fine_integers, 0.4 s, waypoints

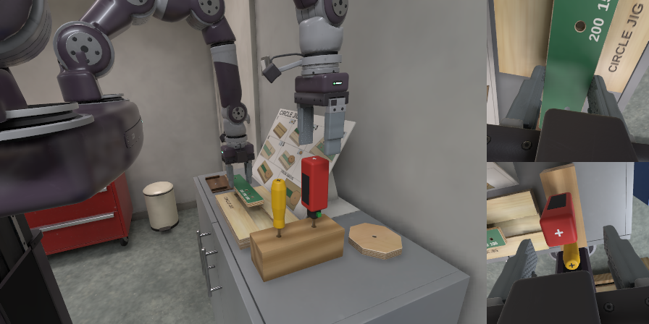R 465 -81 1062, 0 0 -100, -2 -100 0, 75. L 400 240 874, 1 1 -100, -100 -1 -1, 49. Base. Camera 192 -465 1183, 29 90 -32, 94 -32 -7
46523,-8064,106171,31413,-280,23,7500,39969,23963,87355,-22177,22061,-16,4934,0,0,0

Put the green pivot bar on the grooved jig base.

46541,-8020,106171,31408,-278,46,7500,40172,23148,87263,-22206,22092,-62,3942,-1,3,0
